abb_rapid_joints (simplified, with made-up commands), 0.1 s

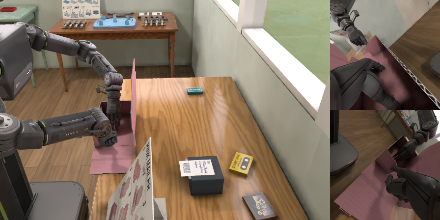R joints 72 60 -92 103 96 -53 -56, 467 -217 831, 11 -17 -98, 0 98 -18, 0, tips 22 70 73, 22 119 84, 4 34 54, -9 32 49, -20 31 46. L joints 58 36 -82 96 87 -50 -40, 453 35 794, 0 -2 -100, -1 100 -2, 81, tips 13 10 103, 18 -88 105, 3 -90 106, -10 -90 102, -23 -88 85. Torso joints 701. Base. Camera 664 -1099 1567, 3 85 -53, 100 -4 -1
T_ROB_R: MoveAbsJ [72.0,59.5,-92.1,102.7,95.7,-53.1,-56.2], v10, fine, tool0;
T_ROB_R: g_MoveTo 0.0;
T_ROB_R: Set_thumb [22.2,70.4,73.5];
T_ROB_R: Set_index [21.7,118.8,83.7];
T_ROB_R: Set_middle [4.5,33.7,53.7];
T_ROB_R: Set_ring [-8.7,31.8,49.5];
T_ROB_R: Set_little [-19.9,31.3,45.7];
T_ROB_L: MoveAbsJ [57.9,36.5,-81.9,96.0,86.9,-49.5,-40.1], v10, fine, tool0;
T_ROB_L: g_MoveTo 80.6;
T_ROB_L: Set_thumb [12.7,9.6,103.0];
T_ROB_L: Set_index [17.7,-87.9,104.6];
T_ROB_L: Set_middle [3.3,-89.8,105.6];
T_ROB_L: Set_ring [-10.4,-89.8,102.0];
T_ROB_L: Set_little [-23.3,-87.8,85.3];
Set_torso [701.2];
Set_base [0.0,0.0,0.0];

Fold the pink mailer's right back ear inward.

T_ROB_R: MoveAbsJ [75.5,58.3,-91.3,93.9,99.4,-60.5,-67.8], v400, fine, tool0;
T_ROB_R: Set_thumb [22.4,70.4,73.0];
T_ROB_R: Set_index [22.6,118.7,83.4];
T_ROB_R: Set_middle [4.5,34.2,53.9];
T_ROB_R: Set_ring [-8.7,31.9,49.5];
T_ROB_R: Set_little [-20.7,31.2,45.8];
T_ROB_L: MoveAbsJ [58.1,35.7,-82.6,95.1,86.1,-50.3,-39.3], v40, fine, tool0;
T_ROB_L: Set_thumb [12.8,9.8,103.1];
T_ROB_L: Set_index [17.7,-89.5,104.5];
T_ROB_L: Set_middle [2.4,-90.0,106.3];
T_ROB_L: Set_ring [-10.4,-90.0,101.9];
T_ROB_L: Set_little [-23.2,-87.9,85.3];
